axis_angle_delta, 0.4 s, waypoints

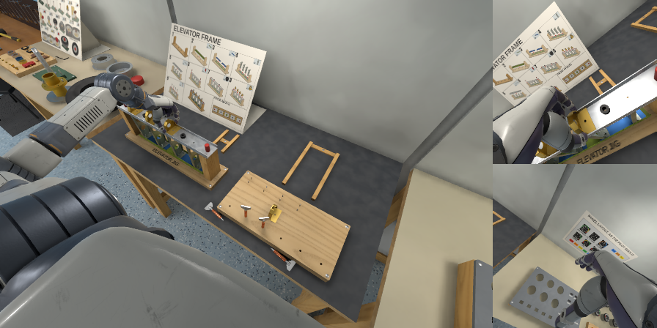R 391 -470 556, 0 0 -100, 100 0 0, 96, tips 15 -12 123, 21 106 124, 4 106 125, -13 107 122, -28 104 102. L 444 592 181, -1 -3 -100, -100 0 1, 27, tips 15 -18 125, 15 -74 125, 7 -45 63, -10 -43 56, -22 -42 51. Base. Camera 112 42 700, 51 34 -79, 56 -83 0

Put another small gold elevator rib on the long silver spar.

right position: 0.0 0.0 0.0
left position: 0.0 0.0 -0.1; rotation: 0.32 0.93 -0.17 0.5; gripper: 3.0; thumb: 0.0 0.3 0.0; index: 0.0 -0.3 0.0; middle: 0.0 0.1 0.1; ring: 0.0 0.0 0.0; little: 0.1 0.1 0.1
base: 0.0 0.0 0.0
